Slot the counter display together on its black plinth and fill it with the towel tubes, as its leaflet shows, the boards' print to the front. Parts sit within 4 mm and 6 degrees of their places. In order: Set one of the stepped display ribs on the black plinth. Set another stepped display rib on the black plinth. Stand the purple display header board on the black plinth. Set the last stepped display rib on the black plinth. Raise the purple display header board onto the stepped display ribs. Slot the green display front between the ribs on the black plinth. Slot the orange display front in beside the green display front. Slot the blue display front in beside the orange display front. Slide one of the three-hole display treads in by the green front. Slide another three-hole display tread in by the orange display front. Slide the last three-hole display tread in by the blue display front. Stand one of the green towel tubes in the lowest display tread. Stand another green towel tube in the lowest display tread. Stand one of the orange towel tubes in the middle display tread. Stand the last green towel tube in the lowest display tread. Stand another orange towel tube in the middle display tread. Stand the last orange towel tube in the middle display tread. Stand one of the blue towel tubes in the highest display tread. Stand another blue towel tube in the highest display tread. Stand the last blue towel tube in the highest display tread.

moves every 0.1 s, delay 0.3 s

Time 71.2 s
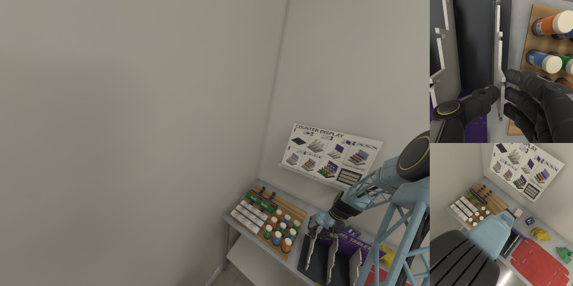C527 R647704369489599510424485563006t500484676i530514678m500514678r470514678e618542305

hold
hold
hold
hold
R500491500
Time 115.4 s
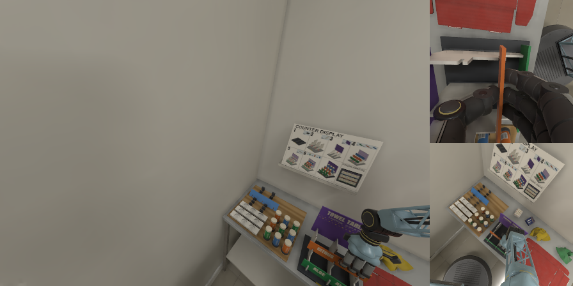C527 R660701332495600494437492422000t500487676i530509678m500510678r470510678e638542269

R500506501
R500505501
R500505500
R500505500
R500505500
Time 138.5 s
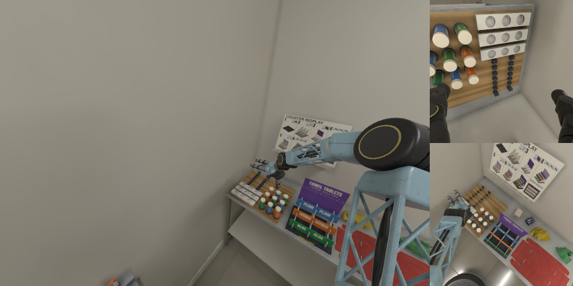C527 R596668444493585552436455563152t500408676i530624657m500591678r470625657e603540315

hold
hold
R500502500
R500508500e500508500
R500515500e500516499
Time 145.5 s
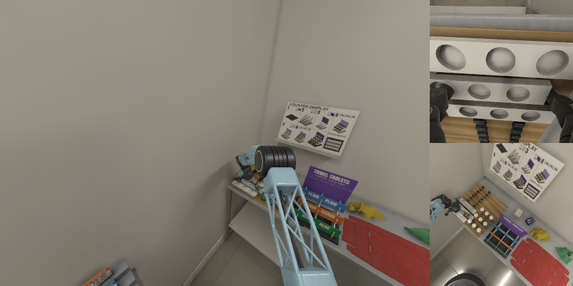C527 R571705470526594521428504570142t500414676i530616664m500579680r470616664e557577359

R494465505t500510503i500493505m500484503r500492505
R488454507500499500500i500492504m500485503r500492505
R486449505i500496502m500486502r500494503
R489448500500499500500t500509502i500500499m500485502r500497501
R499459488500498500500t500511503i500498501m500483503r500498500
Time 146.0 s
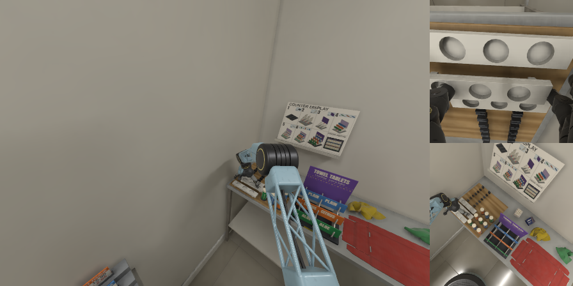C527 R569694471525594521428503570142t500415676i530605672m500580679r470604672e557571355

R510472475i500496502m500482503r500497501
R523484461i500495502r500496502
R531492451t500512503
R536499445500499501500i500497501
R537502443
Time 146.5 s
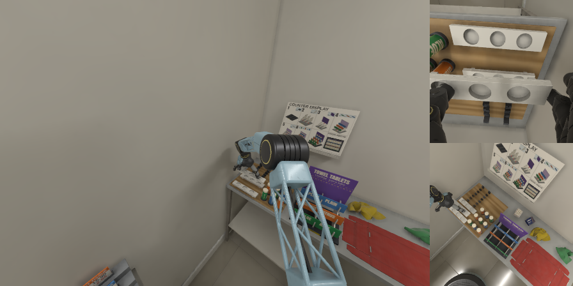C527 R569673464525594522426503568142t500415676i530599675m500580679r470597675e559555343

R538504443
R536505443
R536506442
R535506441
R533504440
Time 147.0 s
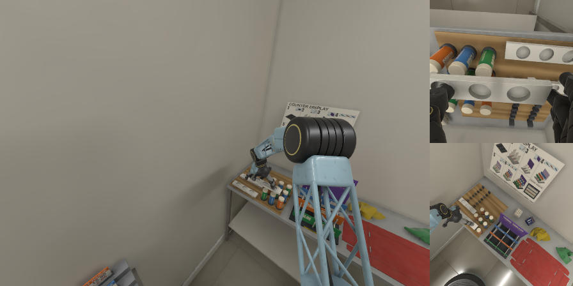C527 R588674434524594524426502567141t500415676i530595676m500579679r470595676e568537324

R531502440
R530499439499499499500
R531496441
R533492449499500500500
R536490461
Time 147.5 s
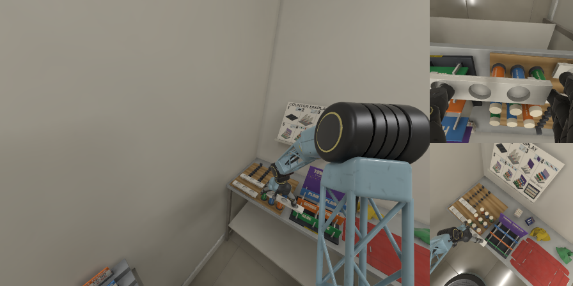C527 R606676401524594524425502567141t500415676i530595676m500579679r470595676e573526305

R541490481499499500500
R546492501
R550499519
R550508529
R538520526
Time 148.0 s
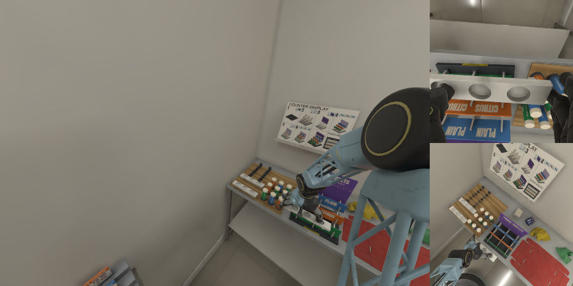C527 R626671381524594524424503565141t500415676i530595676m500579679r470595676e582522293

R523528517500499499500t500511502m500483503
R510527509
R502522503
R500512500
Rt500510503m500485503
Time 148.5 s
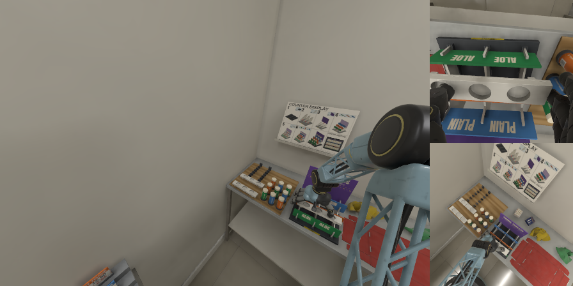C527 R646680392523595523424503564142t500415676i530595676m500579679r470595676e595532306

R499500500
Rt500509503m500487503
hold
hold
R501500500t500510503m500483503
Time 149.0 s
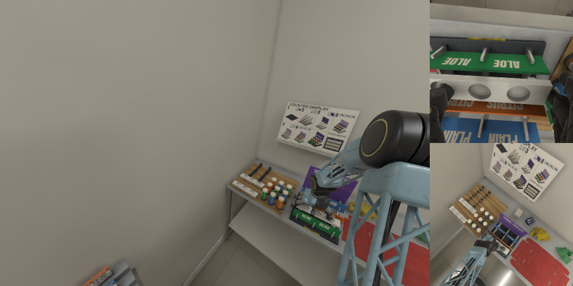C527 R646685393524594523424503564142t500414676i530595676m500579679r470595676e595533308

R503501500498500501500t500511503m500482503
R504503500497501501500
R503504500
R501505501
R500505500
R500505500
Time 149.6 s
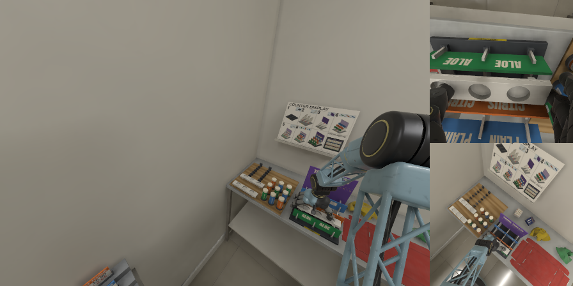C527 R647686393523595521424504565142t500414676i530595676m500579679r470595676e596534309

R500505500
R500505500
R500505500
R500505499
R500505499
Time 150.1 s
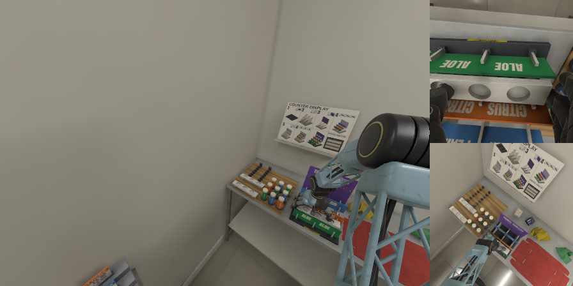C527 R648689393523595521424504565142t500414676i530595676m500579679r470595676e597535311

R501505499
R501505500
R500505500
R500505500
R500505500
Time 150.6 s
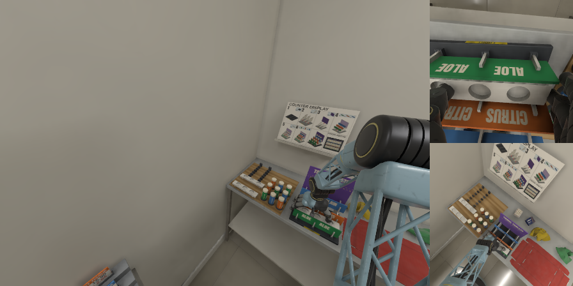C527 R648691393523595521424504565142t500414676i530595676m500579679r470595676e598537313

R500504500
hold
hold
hold
hold
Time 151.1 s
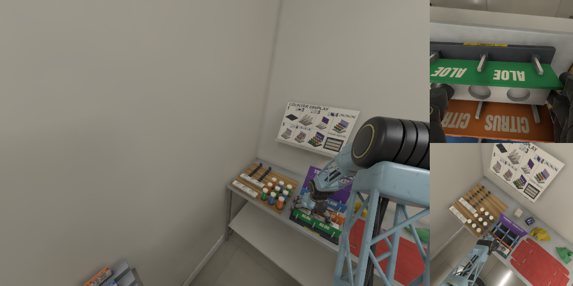C527 R648694393523595521424505565142t500414676i530595676m500579679r470595676e598538315

Rt500506502m500491502
Rt500501500m500500501
Rt500499500m500501500
hold
Rt500499500m500500501
Rt500499500m500501500
Rt500496500m500503500
R500499500t500497501m500502500
R500491500t500499501
R500481500
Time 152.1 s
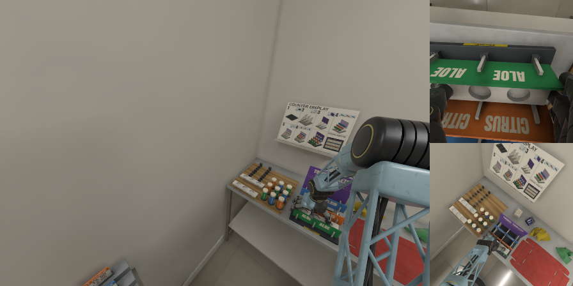C527 R648694393523595521424504565148t500411676i530595676m500583679r470595676e598538315

R498470501t500499500i500513493m500505500r500513493
R495464504501501501500i500520489m500506499r500517491
R486465513502501503500i500520488r500520487
R478470521503500504500t500499500i500515489r500515489
R469479533504501505500i500510492r500512490
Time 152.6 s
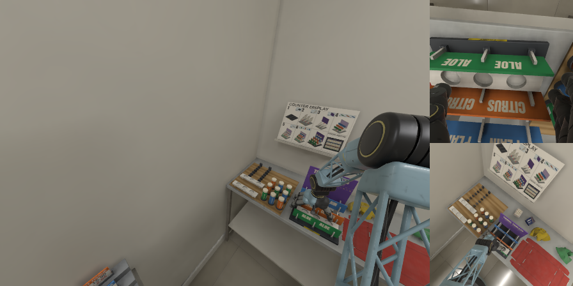C527 R647682394523595521424504565152t500408676i530606670m500589679r470606671e596533307

R463486543505501505500i500507494r500508494
R461492550505501505500r500505496
R462496551505501506500i500502498
R463499551505501506500
R464500552505500505500i500501499r500503497
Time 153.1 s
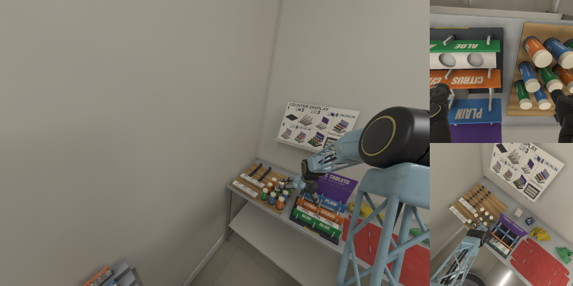C527 R630671413515595528426492566152t500407676i530623658m500590678r470625657e592532308

R464500553505500504500
R464499553505501504500
R463499552505501504500
R462499552504500503500
R462501551504500503500
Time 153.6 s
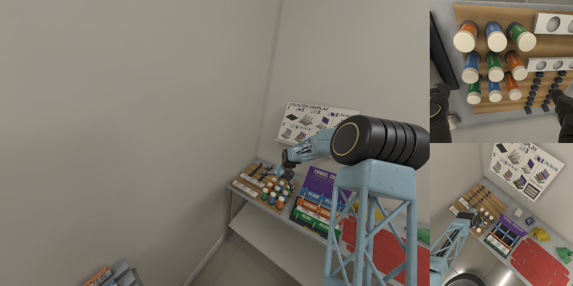C527 R609671442507593535428481567152t500407676i530624657m500590678r470622659e590541323

R462505550505501504500
R463513548506501505500
R465521546507501505500
R470530541507501506500
R476534533507501506500
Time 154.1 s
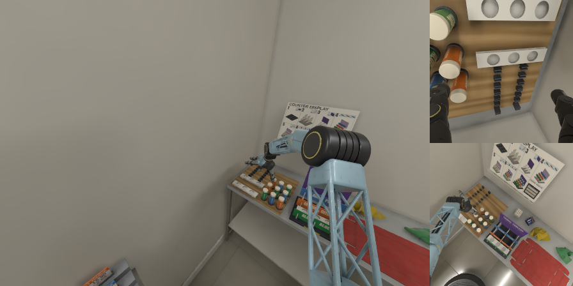C527 R589673469501591542431471566152t500407676i530624657m500590678r470622659e583554340

R488531519505500504500
R495523508503500502500
R499512501
hold
R501500499501500500500
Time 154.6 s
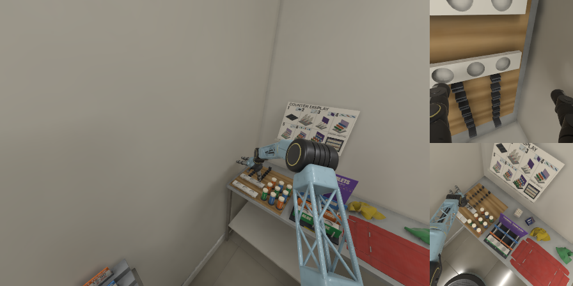C527 R578688484495587549435460564152t500407676i530624657m500590678r470622659e583569351

R501500500
hold
hold
R500502499
R499505499
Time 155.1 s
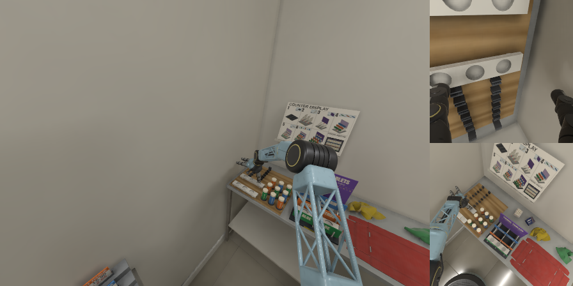C527 R578689484495586550435459564152t500407676i530624657m500590678r470622659e583569351

R499508499
R500511500
R500512500
R500511500
R500506500
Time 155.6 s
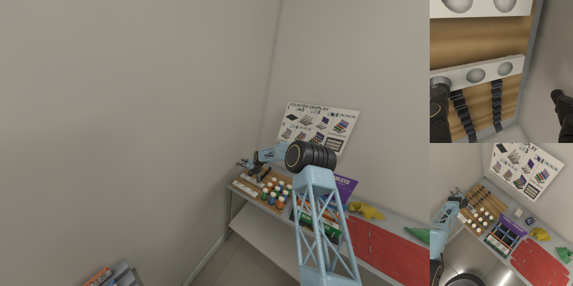C527 R578692484495587550435459564152t500407676i530624657m500590678r470622659e583571352

R501505500500500500500
R502507498498500497500
R504510497495500495500
R504512496493500493500t500499499
R505513496492500492500
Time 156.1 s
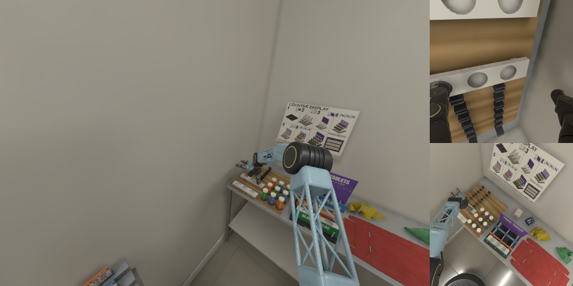C527 R578695484497588548434463565152t500408677i530624657m500590678r470622659e580572354

R504514496492500491500
R503514497491500490500t500498499
R502514498491500491500
R501512500492500491500
R502510500493500492500
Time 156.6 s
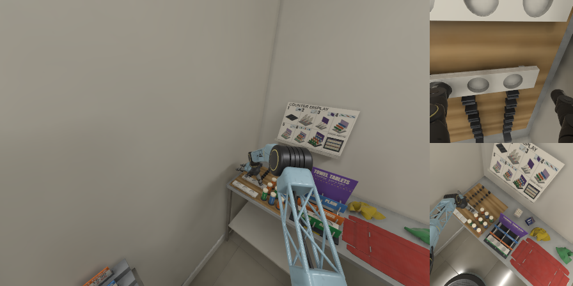C527 R580701482513594533429485569152t500407676i530624657m500590678r470622659e568578359

R500507500494500493500t500502500m500498500r500502498
R500505500t500506500m500495500
hold
Rt500506501m500496500
R500501500t500507501m500496500
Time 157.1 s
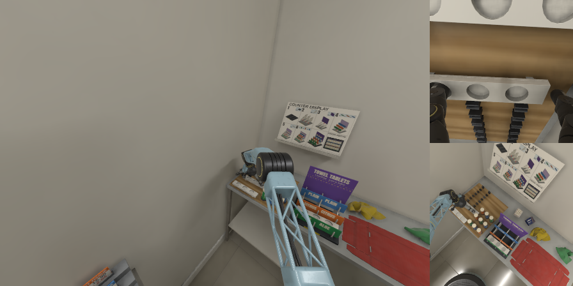C527 R581705481525595521428504569152t500408675i530624657m500587678r470622660e560587364

Rt500505502i500499501m500496501
Rt500509503i500495505m500490503r500499500
Rt500513504i500493506m500483504r500495504
Rt500513504i500493506m500483504r500493505
Rt500513504i500492506m500484503r500494504
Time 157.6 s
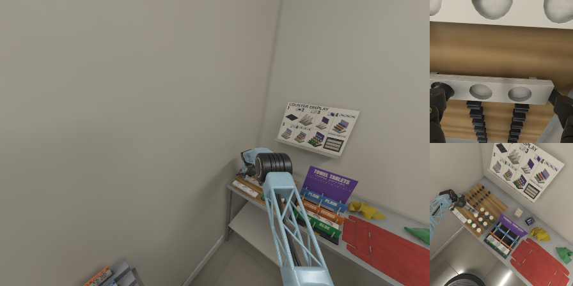C527 R581705481525594521428504569147t500412675i530623658m500582679r470620661e560587364

Rt500513503i500492506r500497502
R500501500i500492506r500499500
R500493500i500492505
R500482501i500493505m500484503
R498470507
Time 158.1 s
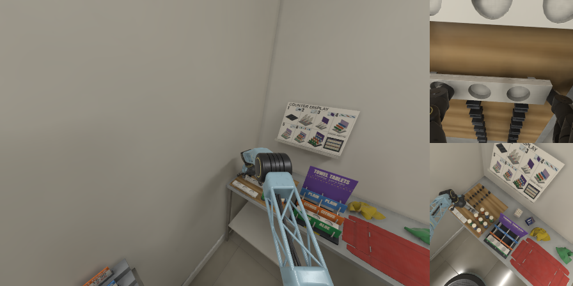C527 R581705481525594521428504569142t500414676i530611668m500579680r470605672e560587364

R497463513500499500500t500510503i500496502m500483503
R500457513499498499500t500511503i500502499
R506452507i500502498
R514454492500499500500i500499500
R521462476500498500500
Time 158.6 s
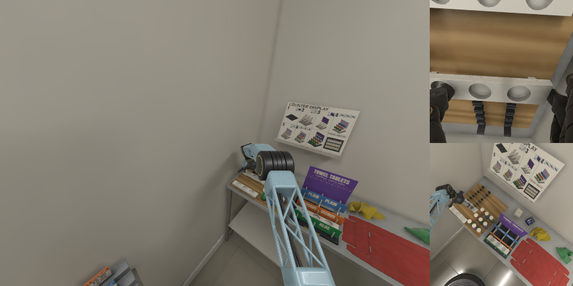C527 R580689485525594521427504568142t500415676i530604673m500580679r470602674e560584362

R527471462i500495503
R531477455i500495503
R534482449
R535486445
R535489443499500500500
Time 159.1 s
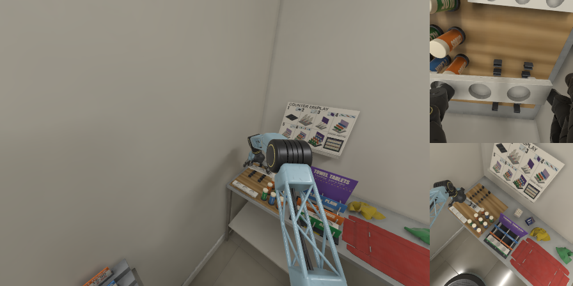C527 R592670471525594522425504566142t500415676i530601674m500580679r470602674e567562349

R535492442499499500500
R534496441
R533498440499500501500
R532501441
R533505442500500501500
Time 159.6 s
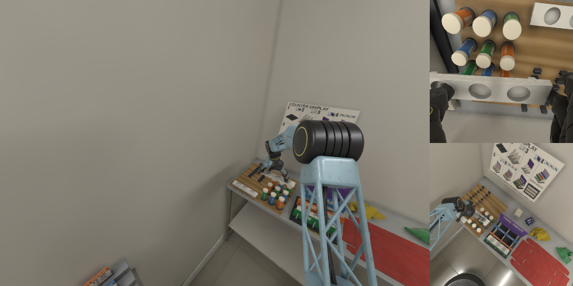C527 R611665440525594523424504565142t500415676i530599675m500580679r470602674e574540327

R537508446
R542510451
R551510464499499500500
R558507478
R555506489499500500500
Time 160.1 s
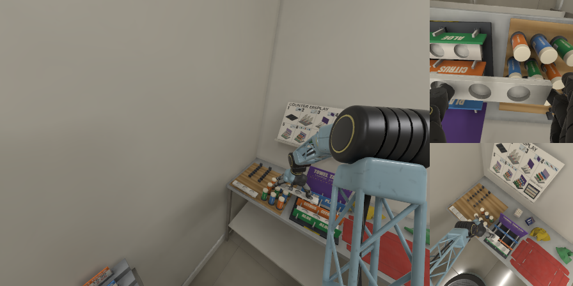C527 R630668410523594524424502565142t500415676i530599675m500580679r470602674e583530310

R545506497
R527508501
R511511501
R502509500
hold
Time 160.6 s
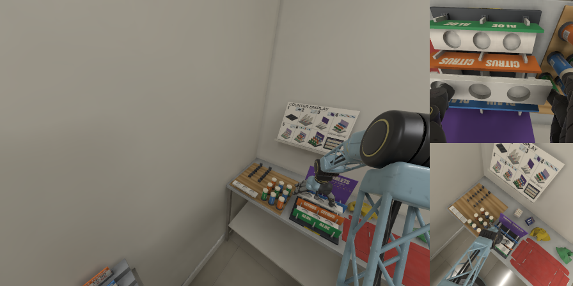C527 R655672404523595523424503565142t500415676i530599675m500580679r470602674e597534309

hold
hold
hold
R500500500
R500501500
R501502501499500499500
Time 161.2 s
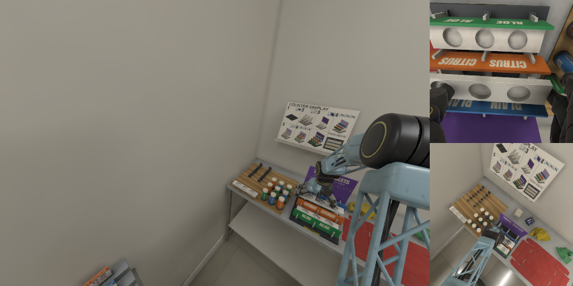C527 R656674404523594523424503565142t500415676i530599675m500580679r470602674e598535310

R502503501
R502505501499500499500
R501505500
R500505500
R500505500
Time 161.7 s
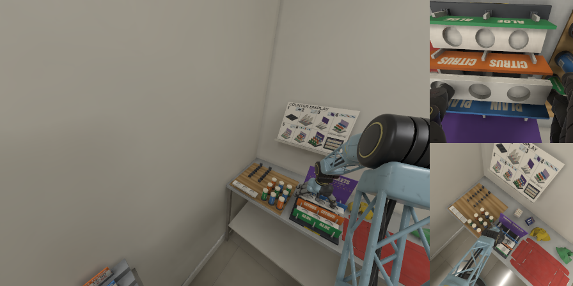C527 R657676404525594522424505564142t500415676i530599675m500580679r470602674e598536312

R500505500
R500505500
R500505500
R500505500
R500505500
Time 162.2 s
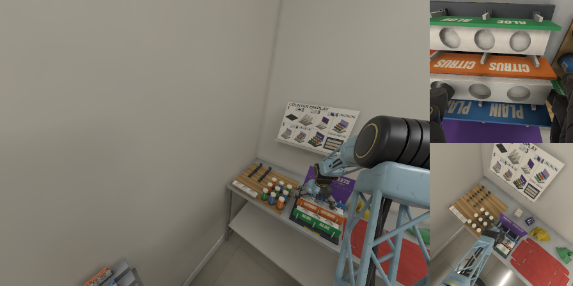C527 R657679404525594522424505564142t500415676i530599675m500580679r470602674e598537313

R501505499
R501505499
R500505499
R500505500
R500505500
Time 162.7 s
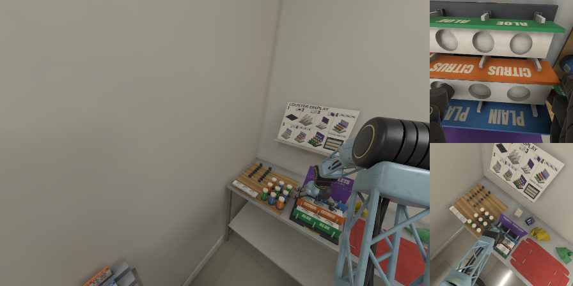C527 R657682404525594522424505564142t500415676i530599675m500580679r470602674e599538315

R500504500
hold
hold
hold
hold
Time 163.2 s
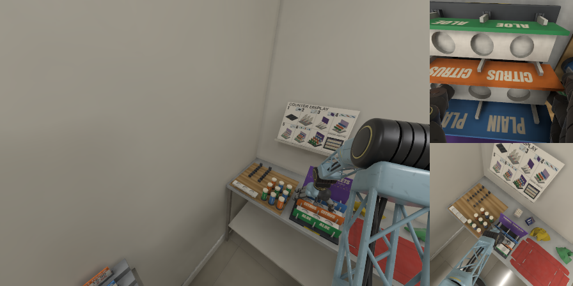C527 R657684404525594522424505564142t500415676i530599675m500580679r470602674e599539316

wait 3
R501500500500501500500t500509503i500500499m500485503r500505497
Rt500504501i500500499m500494501r500502499
R500500500t500499500i500501500m500501500r500499500
Rr500499501
Rt500499500
Rm500500501
Rt500498500i500503498m500503500r500504498
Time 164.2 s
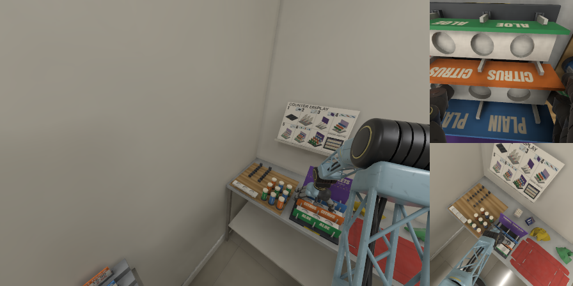C527 R657684404525594522424505565145t500413676i530600675m500581679r470602674e599539316

R500498500t500498500i500502498m500503500
R500491500i500505497r500504498
R498483501t500499500i500513492m500503499r500508494
R490483505501500501500t500497500i500515490m500505499r500515489
R480488511501500502500i500515489r500515489
R465489520502501503500r500511491
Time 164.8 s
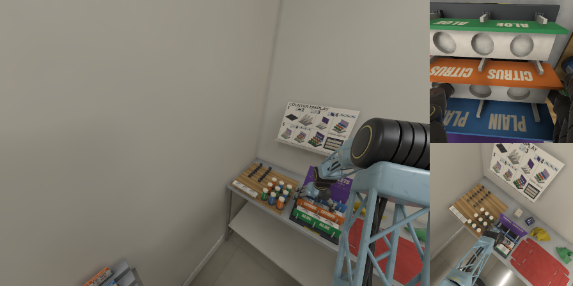C527 R657681404525594522424505565151t500410676i530604672m500585679r470606672e598537314

R452489526503501504500i500507494m500501500
R444489529503501504500i500504496r500504496
R443491532504501505500i500503497r500505496
R442494533505501506500i500504496
R443497532506500506500i500503497
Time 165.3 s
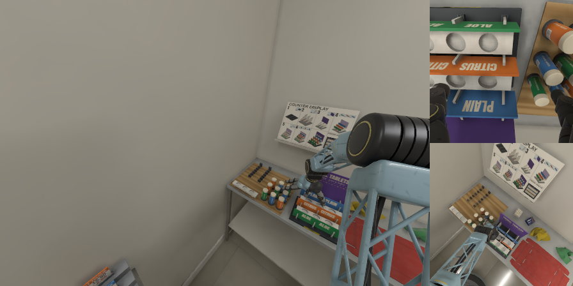C527 R640674414520595525425499566152t500407676i530622660m500590678r470621661e590535315

R443497533506500507500r500501499
R443496533506501507500
R444494533506501507500i500503497
R443492534506501506500
R444496534506501506500i500503497
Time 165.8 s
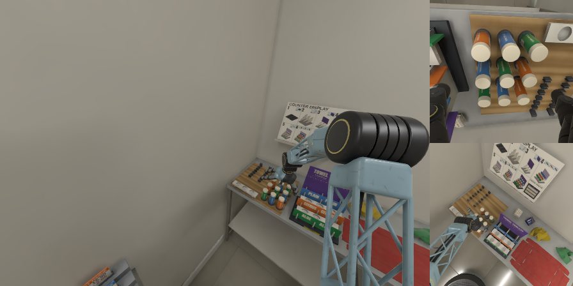C527 R608671432511593534427484566152t500408676i530620661m500590678r470625657e582536320

R444502534506500506500i500503497
R447514532506500506500i500503497
R450524531506501506500i500503497
R455533527505501505500
R463537521504500504500i500505496
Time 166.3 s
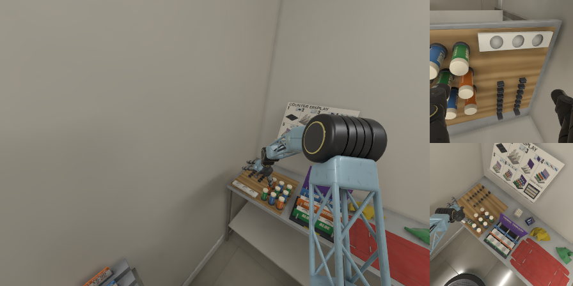C527 R577670451501590543431469565152t500408676i530617663m500590678r470625657e573541329

R477533513504500503500
R490526505i500506495
R498514501i500505496
Ri500505496
hold
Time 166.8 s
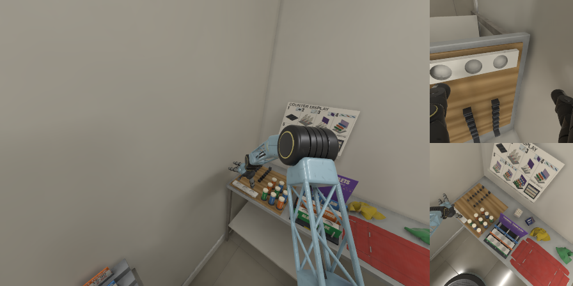C527 R557687462495587550435460564152t500408676i530620662m500590678r470625657e567552341

hold
R503502497
R505504495500501501500i500502498
R504507497
R502510499
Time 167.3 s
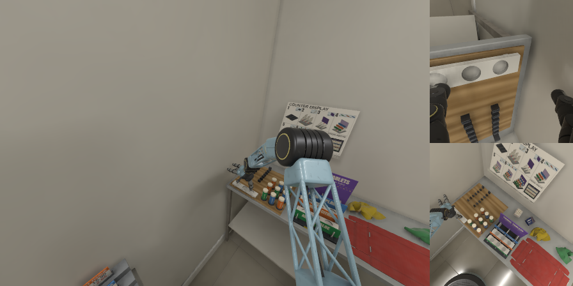C527 R557689463495586550434459564152t500408676i530623658m500590678r470625657e567553341

R500512500
R500511500
R500507500i500503497
R501505499500500499500
R502507498497500497500t500499500
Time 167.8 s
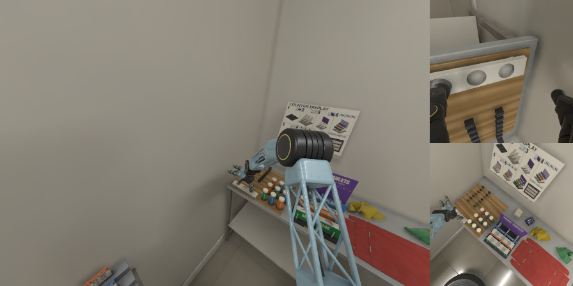C527 R558694461495586550435459564152t500408676i530623659m500590678r470625657e568555343

R504510497495500495500
R504512497493500493500
R504513496492500491500t500497499
R503513496491500491500
R503513497491500491500
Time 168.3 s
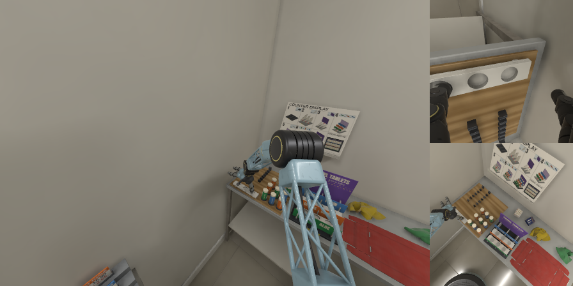C527 R559696461501590544433468567152t500409677i530622659m500590678r470625657e559557345

R503512498492500491500
R502511499492500490500
R500509499493500491500
R500507500494500493500t500502500i500502498m500498500e480515507
R500504500t500506500m500495500
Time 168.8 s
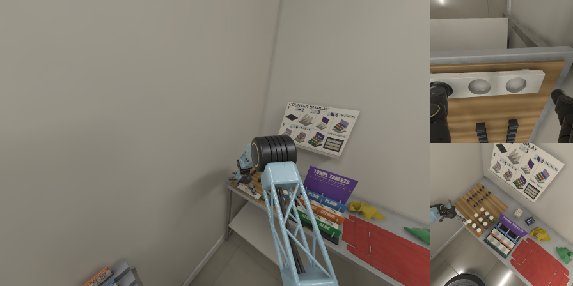C527 R561703459517594528429492570152t500406676i530622659m500590678r470625657e546565351

R500502500499501499500
Rt500505500i500503497m500496500
Rt500506500m500501500
R500501500t500502501m500497501
Rt500506503i500501499m500490503r500497503
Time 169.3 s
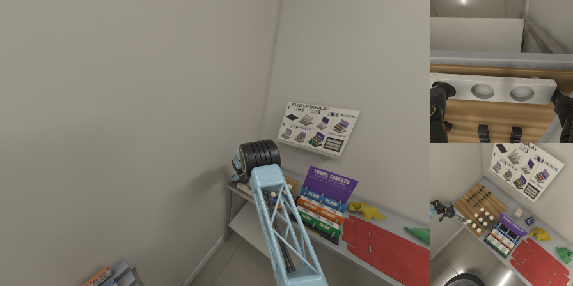C527 R561705459525595521429504570152t500411675i530621660m500586678r470625657e540569353

Rt500511504i500497502m500482504r500493506
Rt500513504i500494505m500481504r500493506
Ri500493505m500483503r500492506
Rt500511503i500495503m500484503r500492506
R501500499i500496503m500484503r500492506
